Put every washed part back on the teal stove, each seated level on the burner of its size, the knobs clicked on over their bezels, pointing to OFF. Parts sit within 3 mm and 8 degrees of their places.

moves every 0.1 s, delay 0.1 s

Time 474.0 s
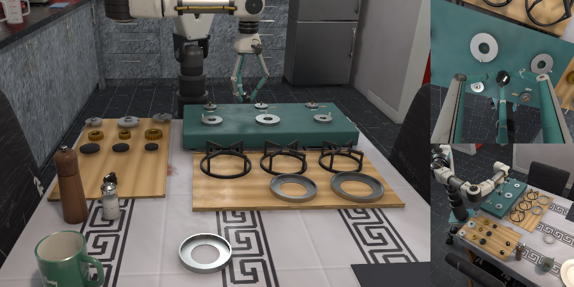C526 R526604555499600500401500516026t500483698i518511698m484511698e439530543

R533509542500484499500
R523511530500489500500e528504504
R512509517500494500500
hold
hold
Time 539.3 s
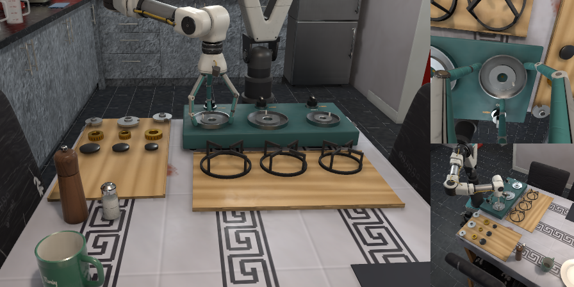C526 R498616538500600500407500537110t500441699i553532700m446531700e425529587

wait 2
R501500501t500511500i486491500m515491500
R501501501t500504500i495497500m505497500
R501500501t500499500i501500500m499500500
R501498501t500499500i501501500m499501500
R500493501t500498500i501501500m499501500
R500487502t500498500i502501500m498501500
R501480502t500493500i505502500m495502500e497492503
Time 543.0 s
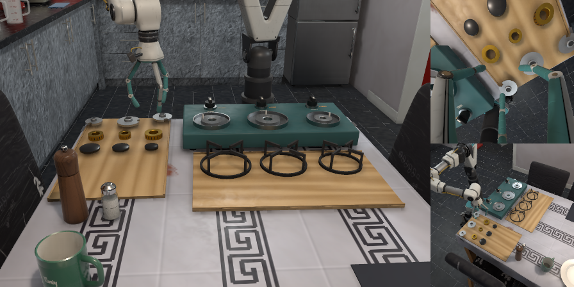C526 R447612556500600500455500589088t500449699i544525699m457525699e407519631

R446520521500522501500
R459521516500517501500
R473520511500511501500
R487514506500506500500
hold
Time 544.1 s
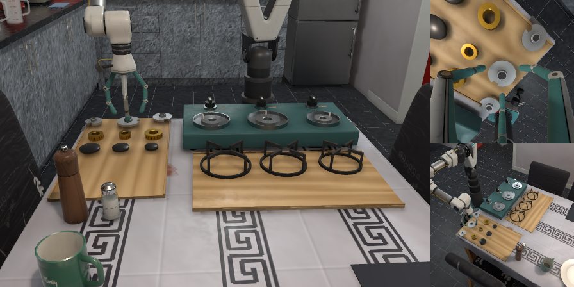C526 R427623563500600500482500598088t500449699i544525699m457525699e406516643

R501513500
R501511501
R500508501
R500504501
hold
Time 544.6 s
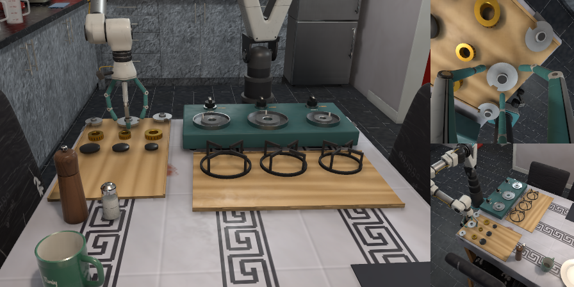C526 R427628563500600500482500598088t500449699i544525699m457525699e406517641

hold
R501499501
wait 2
Rt500505500i496497500m504497500
hold
Rt500505500i496497500m504497500
Rt500505500i496498500m504498500
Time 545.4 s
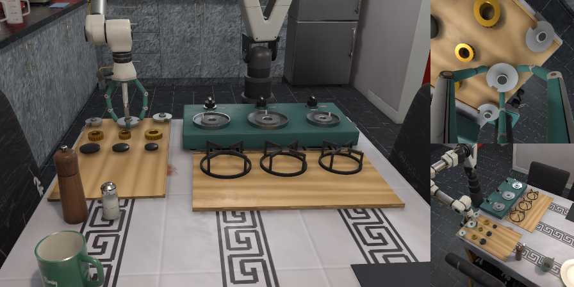C526 R427629563500600500482500598080t500454699i540523699m460523699e406517641

Rt500505500i496498500m504498500
Rt500505500i496498500m504498500
Rt500501500i499500500m501500500
Rt500505499i493496499m507496499
Rt500511498i486491497m514491497
Rt500515497i481489496m519489496
R503494501t500514498
R506485500500498500500
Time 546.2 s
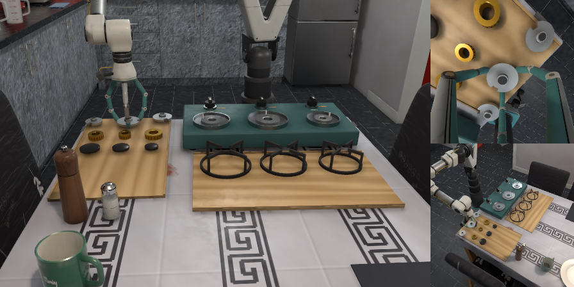C526 R427629563500600500482500598071t500459699i537521699m464521699e406517641

R516476498500494500500i482489497
R530469495500489500500
R545467492500483500500e500505489
R555469490500479500500
R561472489500476500500
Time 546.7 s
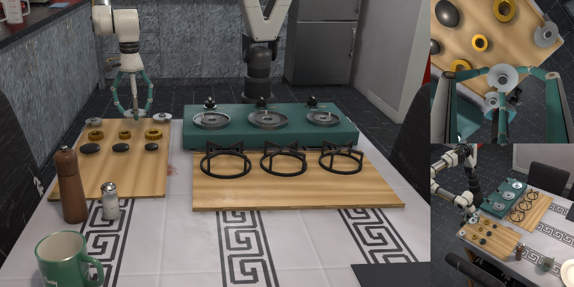C526 R436620561500600500471500596071t500459699i536521699m464521699e406517640

R565475488500475500500
R566479488500475500500
R567482488500475500500
R567484488500474500500
R567485488500474500500
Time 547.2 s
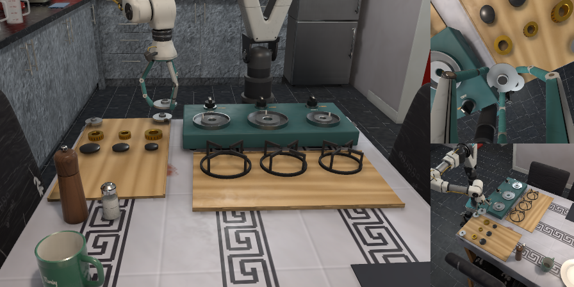C526 R463610556500600500439500579071t500459699i536521699m464521699e408520624

R567486488500474500500
R567487488500474500500
R567489488500474499500
R568490488500474499500e532507443
R567492488500474499500e539506443
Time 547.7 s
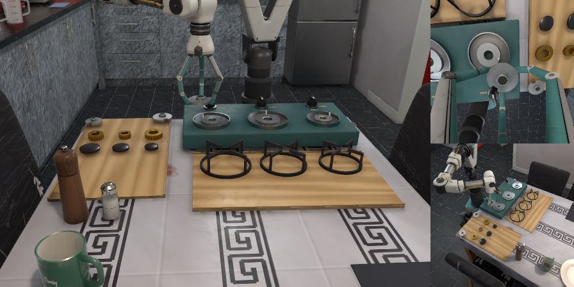C526 R492605550500600500413500549071t500459699i536521699m464521699e418525598

R568493488500474500500e542504444
R567496489500474500500e547505447
R568499489499474500500
R565502489499475499500
R561506489499476499500
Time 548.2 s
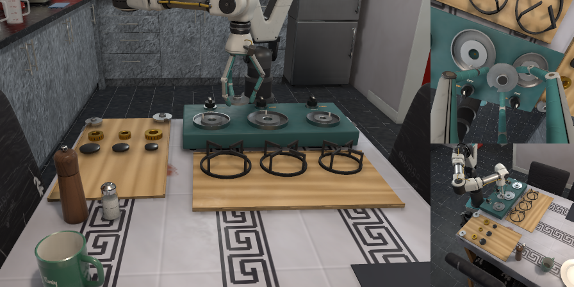C526 R521603544500600500401500513071t500459699i536521699m464521699e438527573

R551510491499480499500
R537514494499486500500
R522513497499492500500
R510508500
hold
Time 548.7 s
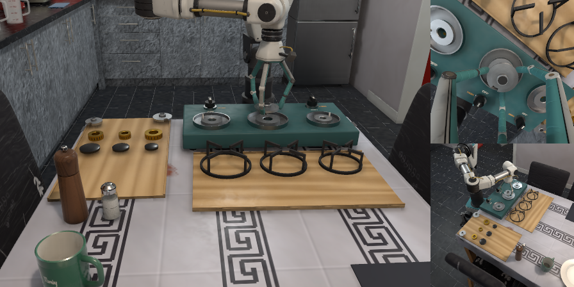C526 R541608540500600500401500486071t500459699i536521699m464521699e455531561

hold
hold
R501502501500499500500
R501506501500498500500
R501511501
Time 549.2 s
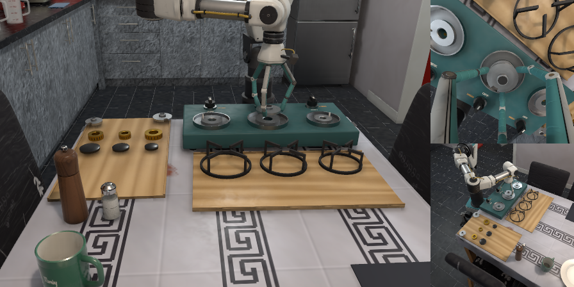C526 R542609540500600499401500484071t500459699i536521699m464521699e455532561

R501514502500498500500
R501513502500499500500
R501511501
hold
R500503501
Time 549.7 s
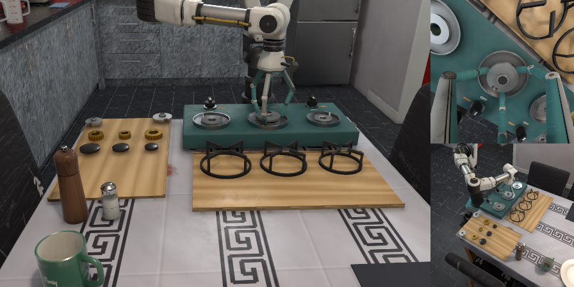C526 R542615540500600500402500482071t500459699i536521699m464521699e456534561

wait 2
Rt500506499i491494499m509495499
R501501501t500501500i499500500m500500501
R501500501t500499500i501501500m499501500
R500498501t500499500i501501500m499501500
R499489501t500498500i502501500m499501500
R497479502500501500500t500497500i502501500m498501500
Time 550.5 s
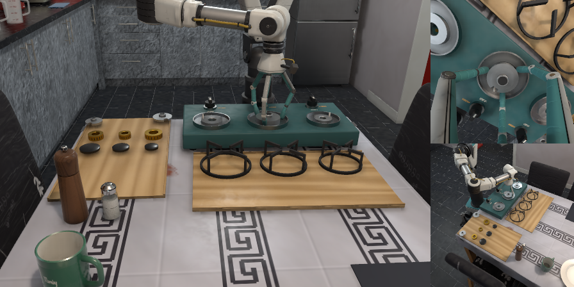C526 R542616540500600500402500482075t500457699i538523699m462523699e456535561

R486471504500504500500t500494500i504502500m496502500
R472470506500508500500e472484516
R454473509500513500500
R441479510500516500500t500499501i501500500
R433486512501519500500
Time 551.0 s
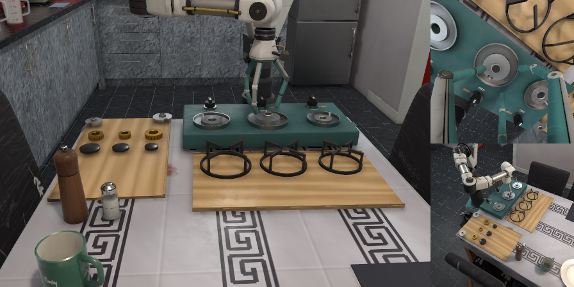C526 R533606542500600499401500490085t500451699i542525699m458525699e447529565

R430491512501519501500
R429495513501520501500
R429497513500519501500
R430499513500520500500
R430501513500519500500
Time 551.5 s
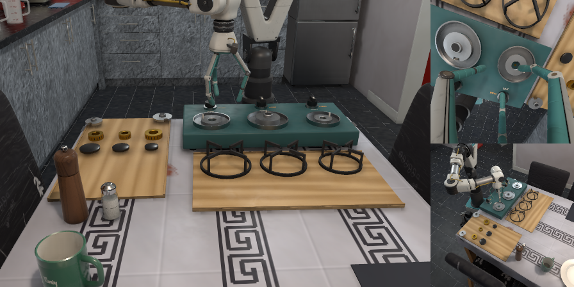C526 R503602546500600500402500519085t500451700i542524699m458525699e425526588

R430503513500520501500
R429504512500519501500
R429505513500520501500
R429506513500519501500e482491560
R429507513500519501500e487493556
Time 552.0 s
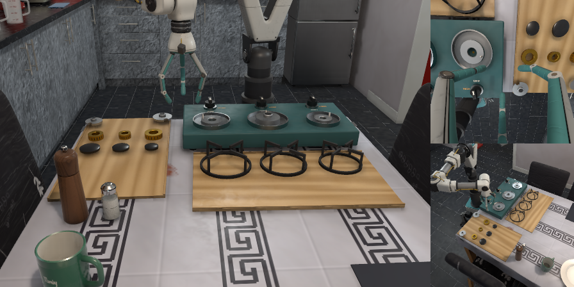C526 R472604551500600500411500546085t500451700i542524699m458525699e411521615

R430508512500519500500e491494550
R430509512500520500500e494494545
R430510512500520500500e496495540
R430511513500519501500
R430513513500519501500
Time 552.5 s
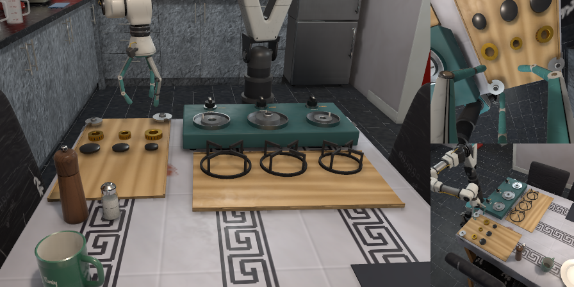C526 R441608556500600500429500570085t500451700i542524699m458525699e407518636

R431514513500519501500
R431516512500519501500e500500518
R435518511500518501500
R442520510500516500500
R456521508499512501500
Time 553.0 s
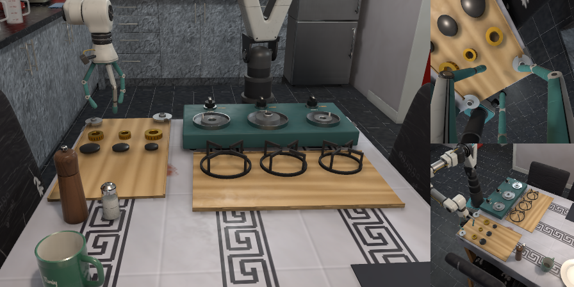C526 R411615560500600501451500587085t500451700i542524699m458525699e406517646

R471518506499508501500
R485512504
R494505502500502501500
hold
hold
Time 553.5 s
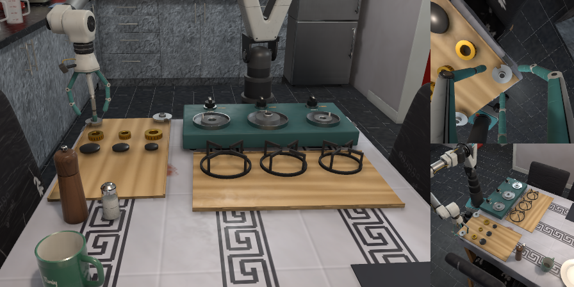C526 R398622563500600500462500592085t500451700i542524699m458525699e406517647

hold
hold
hold
R502498500
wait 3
R502504501t500503500i498499500m502498500
R502509501t500505500i496497500m504497500
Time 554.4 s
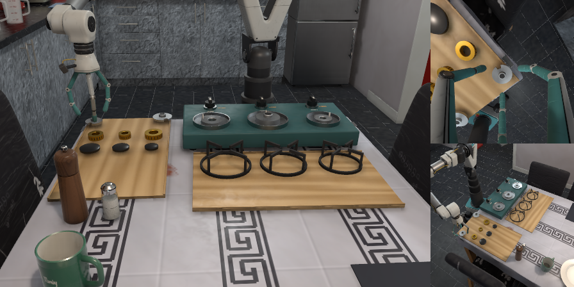C526 R398622562500600501462499593085t500451700i542524699m458525699e406517646

R502513501t500505500
R501514501i496497500m504498500
R501511501t500512498i485492498m515491498
R501508501t500504499i495498499m505497499
Rt500498500i503502500m497502500e500505498
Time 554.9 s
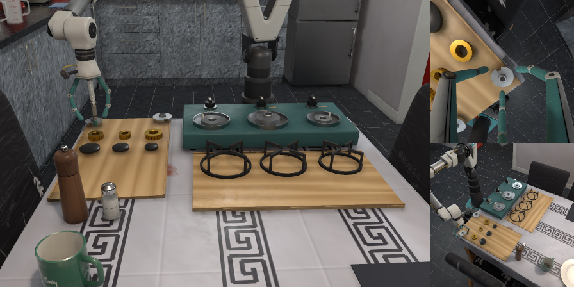C526 R398627562500600501462499593067t500459699i534519699m466520699e406518644

R501501501i508505501m491505501
Rm495503501
hold
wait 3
Rt500505500i496497500m504498500
hold
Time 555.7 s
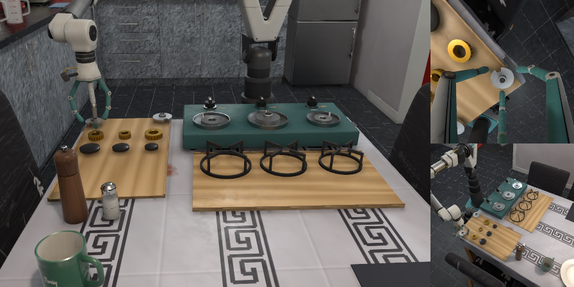C526 R398629562500600500462499593073t500457699i537522699m463521699e406519644

Rt500505500i496498500m504498500
Rt500505500i496498500m504498500
Rt500505500i496498500m504497500
Rt500505500i496498500m504497500
Rt500505500i496498500m504497500
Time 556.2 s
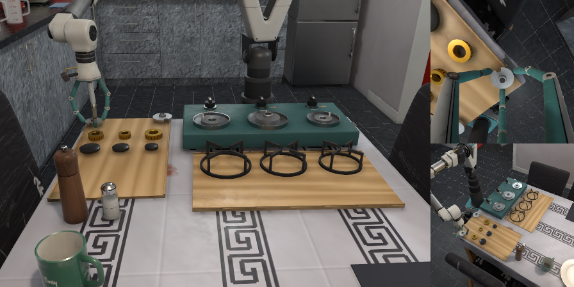C526 R398629562500600501462499593057t500466699i531518699m469518700e406519644

Rt500505500i496498500m505498500
Rt500501500i499499500m502499500
Rt500506498i492495498m508495498
Rt500511497i485491496m515491496
Rt500514496i482489495m518489494
R503493501t500513497m518490495
R506484501500498500500
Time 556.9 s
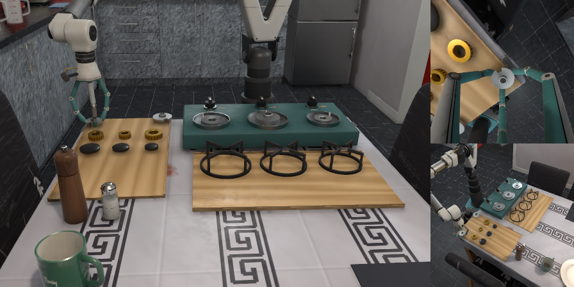C526 R398629562500600501462499593051t500470699i528517699m472516699e406519644

R517476500500495500500i482490495
R533472497500489500500
R550472495500484500500e500499500
R561474494500479500500e500501494
R568477494500477500500e500502488
